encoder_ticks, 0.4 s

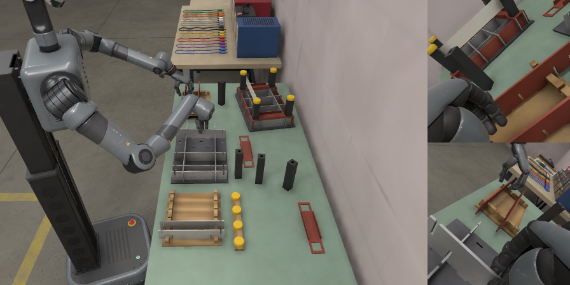R joints 32 24 -39 91 59 -67 -33, 557 0 115, 0 3 -100, 24 97 3, 0, tips 17 39 123, 24 55 125, 6 53 124, -13 51 121. L joints 19 69 -43 94 61 -32 11, 579 381 84, 0 0 -100, -95 32 0, 30, tips 17 -24 124, 26 -70 125, 6 -70 125, -15 -70 121. Torso joints 786. Base. Camera 239 -1153 1044, 24 73 -64, 95 -32 -1
2411,2316,1607,3084,2720,1290,1676,0,17,39,123,24,55,125,6,53,124,-13,51,121,2264,2838,1554,3120,2745,1688,2169,30,17,-24,124,26,-70,125,6,-70,125,-15,-70,121,786,0,0,2048

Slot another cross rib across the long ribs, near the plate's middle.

2409,2314,1605,3064,2742,1302,1626,0,20,64,112,23,40,118,6,49,122,-13,46,118,2263,2839,1555,3122,2744,1688,2170,30,17,-23,124,26,-71,125,6,-70,125,-15,-70,120,786,0,0,2048
